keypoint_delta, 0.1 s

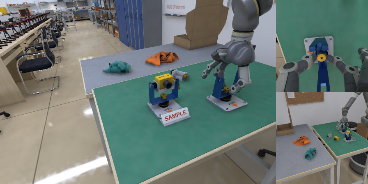R 329 316 512, 0 100 0, -24 0 97, 26, tips 0 -27 175, 30 108 169, 0 22 177, -30 108 169. Camera 384, -4 52 85, 100 8 0

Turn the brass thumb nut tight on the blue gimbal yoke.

R499500500523500507477500493t500500500i500506496m500502500r500506497
